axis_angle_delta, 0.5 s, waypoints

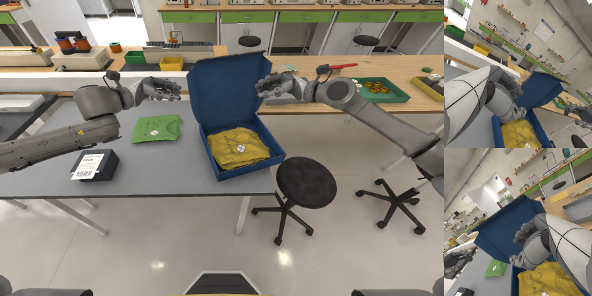R 678 -130 298, 2 93 -35, 100 -3 -1, 29, tips 15 28 134, 25 73 135, 6 74 135, -11 74 131. L 661 155 300, 16 -92 -35, -98 -18 1, 29, tips 15 -28 134, 25 -73 136, 7 -74 135, -11 -74 131. Base. Head 0 49. Camera 134 0 623, 66 0 -75, 0 -100 0

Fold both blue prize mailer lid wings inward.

right position: 1.5 -2.5 0.0; rotation: -0.68 0.39 -0.61 10.6; gripper: 2.8; thumb: -0.1 0.1 0.0; index: 0.0 0.0 0.0; middle: 0.0 -0.1 0.0; ring: 0.0 0.0 0.0
left position: 0.2 0.2 0.0; rotation: 0.52 0.50 0.69 12.0; gripper: 2.9; thumb: 0.0 -0.1 0.0; index: 0.0 0.0 0.0; ring: 0.0 0.1 0.0
base: -0.1 0.0 0.0
